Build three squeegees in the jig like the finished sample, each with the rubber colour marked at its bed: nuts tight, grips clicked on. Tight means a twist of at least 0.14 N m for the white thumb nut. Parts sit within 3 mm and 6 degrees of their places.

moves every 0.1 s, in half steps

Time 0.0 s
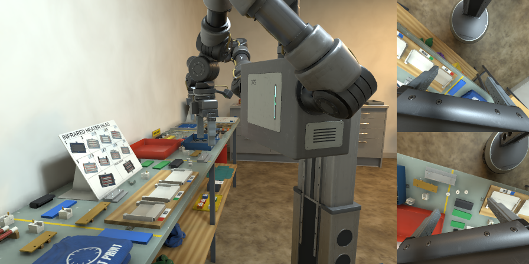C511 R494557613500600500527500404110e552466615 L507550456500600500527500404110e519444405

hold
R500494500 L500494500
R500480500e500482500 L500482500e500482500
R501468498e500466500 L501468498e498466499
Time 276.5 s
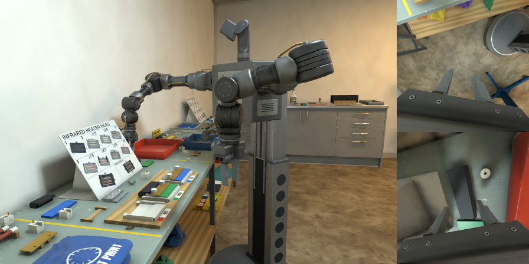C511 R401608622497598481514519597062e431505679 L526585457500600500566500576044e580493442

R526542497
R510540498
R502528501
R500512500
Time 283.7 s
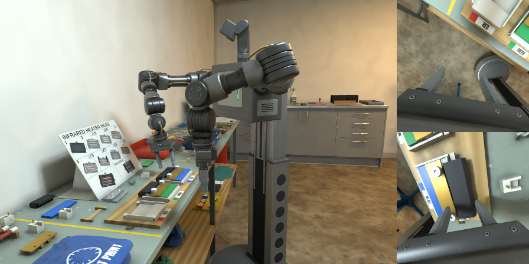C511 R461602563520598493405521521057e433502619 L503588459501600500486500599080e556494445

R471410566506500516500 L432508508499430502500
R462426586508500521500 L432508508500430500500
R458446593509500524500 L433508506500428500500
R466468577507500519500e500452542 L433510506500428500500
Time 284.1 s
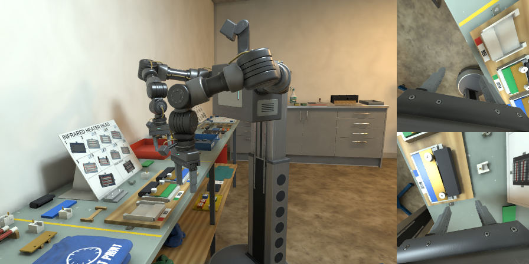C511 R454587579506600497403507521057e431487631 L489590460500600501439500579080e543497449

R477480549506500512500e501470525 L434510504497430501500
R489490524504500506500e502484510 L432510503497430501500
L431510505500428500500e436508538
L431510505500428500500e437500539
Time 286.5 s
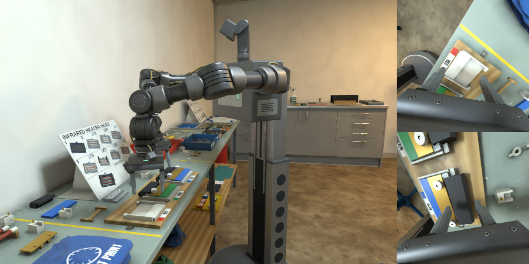C511 R458604557519598496404519521055e436502611 L459594463500600500402500482080e516504467

hold
hold
R500500500
hold
R500502500
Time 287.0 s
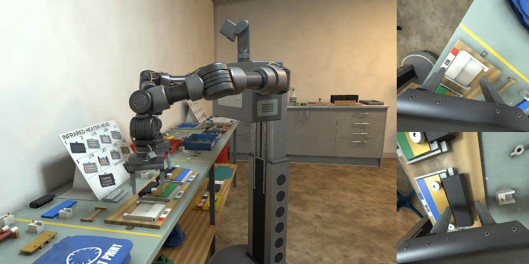C511 R458606557519598496404519521055e436504611 L459594463500600500402500482080e516505467

R500506500
R500510500
R500510500
R500508500
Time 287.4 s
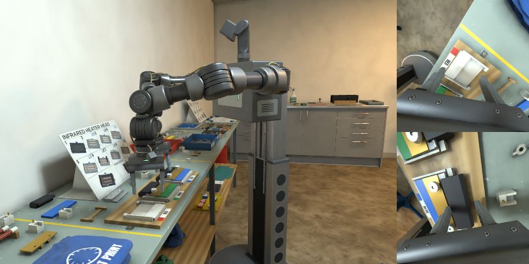C511 R458608557519598496404519521055e436505611 L459594463500600500402500482080e516505467

R500508500
R502506501
R502506501
R500506500
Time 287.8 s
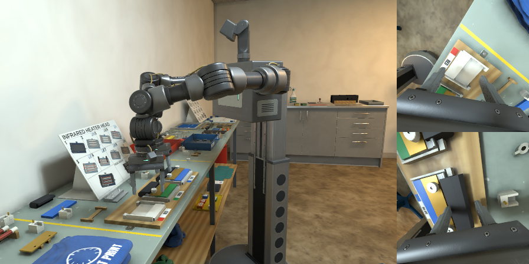C511 R458609557519598496404519521055e436506611 L459594463500600500402500482080e516505467

R500506500
R500508500
R500510500
R500500500
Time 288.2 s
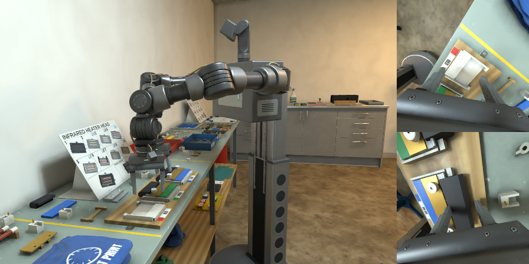C511 R458609557519598496404520521055e436507611 L459594463500600500402500482080e516505467

hold
hold
hold
hold
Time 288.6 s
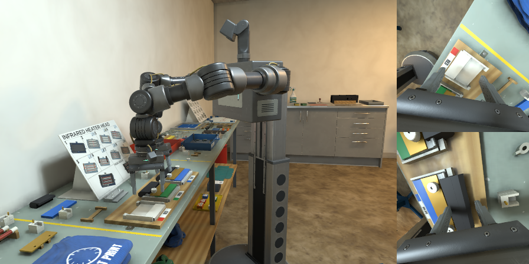C511 R458609557519598496404519521055e436506611 L459594463500600500402500482080e516505467

hold
R497472501
R497442505
R493420523500500504500
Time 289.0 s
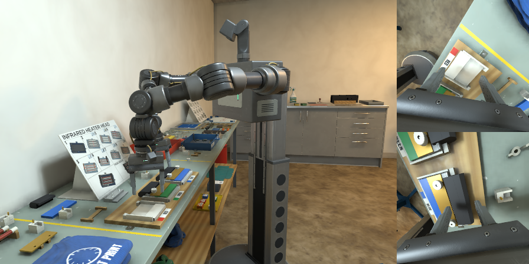C511 R458601557518598496404519521055e435502612 L459594462500600500402500482080e516505467

R490418549502500510500
R484432576504500515500e485428555
R478452598505500518500
R477466600505500518500
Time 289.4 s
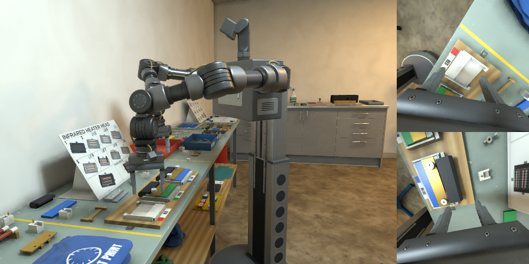C511 R454589574507600498403508522055e432489623 L459594463500600500402500482080e516504468

R481474586504500515500
R486478562504498511500
R490486540503500508500
R496494518503500504500 L501500498
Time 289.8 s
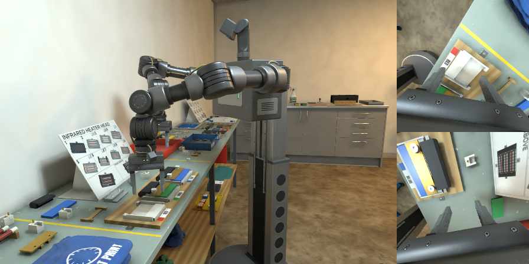C511 R451585585500600499402500522055e431483633 L459594463500600500402500482080e516504468

R499498506
hold
hold
hold
B500500496
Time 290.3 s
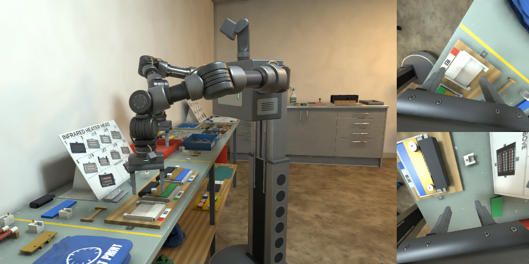C511 R451585586500600500402500522055e431483633 L459594463500600500402500482080e516504468

B500500484
B500500466
R498500504 L496500505 B500500451
L494498508 B500500440
